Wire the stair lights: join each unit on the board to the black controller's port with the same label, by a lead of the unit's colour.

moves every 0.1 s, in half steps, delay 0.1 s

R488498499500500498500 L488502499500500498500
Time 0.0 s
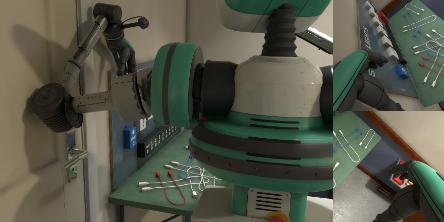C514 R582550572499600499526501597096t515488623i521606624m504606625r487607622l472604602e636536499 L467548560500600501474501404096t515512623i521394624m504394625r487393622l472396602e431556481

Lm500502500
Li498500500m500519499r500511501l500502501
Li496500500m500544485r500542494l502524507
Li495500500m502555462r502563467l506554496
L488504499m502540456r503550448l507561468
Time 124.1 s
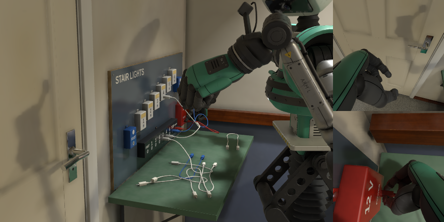C514 R528629736431571491541550577000t511537623i516558625m507545563r490543555l478542551e604536674 L513545445488581558598500520014t515474624i515433625m506457574r490459566l479461560e592574431

R489496493
R500500498
R506500499
R508500501
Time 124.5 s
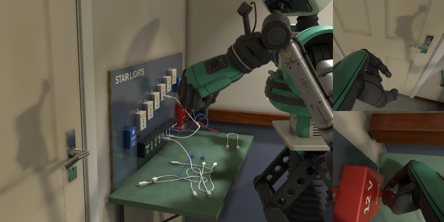C514 R528629736430571490540550577000t513537624i516558626m507545563r490543555l478542551e605535674 L513545445488581558598500520014t515474624i515433625m506457574r490459566l479461560e592574431

R506502501
hold
R504500498t505521492i504477489
Rt505522491i504476489
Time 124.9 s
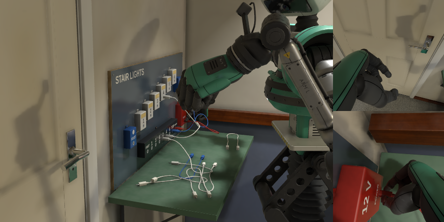C514 R528629736430570490539550577000t514536624i516557625m507545563r490543555l478542551e605535674 L513545445488581558598500520014t515474624i515433625m506457574r490459566l479461560e592574431

Rt504518493i503481491
R504496500t501507498i501493498
R506496501t499500500i500501500
R508496501t500499500i500502500
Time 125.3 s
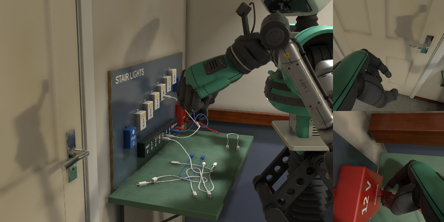C514 R529629736430570490539550577003t514534624i517558626m507545563r490543555l478542551e605535674 L513545445489581558598500520014t515474624i515433625m506457574r490459566l479461560e592574431

R510494501t500499500
R520478502t500499500i499502500
R536460503500496498500t500496499i499505500m500500502r500499501l500499501
R570444505501484494500t501493500i499508500m500501504r500497503l500500503
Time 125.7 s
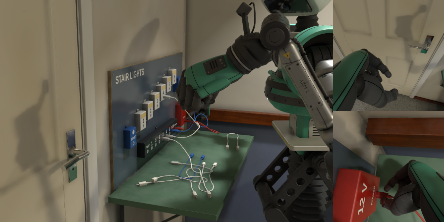C514 R533625736430571489539550577006t514532624i516561625m507545563r490543556l478542551e611533674 L513545445489581558598500520014t515474624i515433625m506457574r490459566l479461560e592574431

R600440506503472492500m500499505r500499505l500499504e598470487
R620450503505460488500t501497500m499498507r500499504l501497504e607480476
R625468494507452487500r500499506l501498505
R617484479513442489500m500501503r500499505l500500503
